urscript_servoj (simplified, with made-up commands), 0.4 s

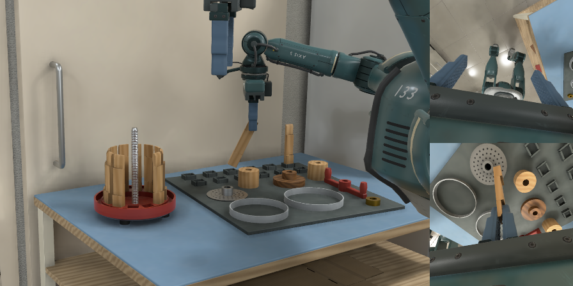R joints 97 88 -84 88 -91 104 -6, 370 -562 189, -1 -1 -100, 9 -100 1, 6. L joints 150 25 -119 87 -38 98 -129, 397 125 415, 0 0 -100, 0 -100 0, 110. Torso joints 397. Base. Camera 326 1071 508, 8 -97 -22, -100 -9 2
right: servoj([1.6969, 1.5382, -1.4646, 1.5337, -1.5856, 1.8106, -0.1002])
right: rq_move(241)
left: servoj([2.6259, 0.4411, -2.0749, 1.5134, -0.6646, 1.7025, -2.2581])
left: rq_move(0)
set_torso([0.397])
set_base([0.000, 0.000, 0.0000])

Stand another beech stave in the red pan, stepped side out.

right: servoj([1.8467, 1.4138, -1.6552, 1.5754, -1.5356, 1.7691, -0.5933])
right: rq_move(255)
left: servoj([2.6275, 0.4398, -2.0778, 1.5124, -0.6625, 1.7017, -2.2601])
set_base([0.000, 0.000, -0.0003])
